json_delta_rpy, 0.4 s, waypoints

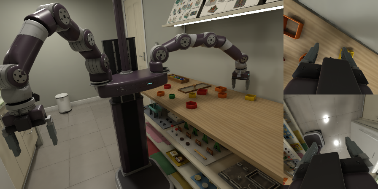R 426 -469 189, 0 0 -100, 0 -100 0, 94. L 205 760 67, -8 22 -97, 94 35 0, 76. Base. Camera 962 -305 478, -88 34 -33, 39 91 -10

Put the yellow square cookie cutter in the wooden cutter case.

{"right": {"position": {"x": 0.6, "y": -0.3, "z": 0.1}}, "left": {"position": {"x": 0.3, "y": 0.3, "z": 0.0}}, "base": {"forward": 77.6, "left": 0.1, "turn_left": 0.1}}
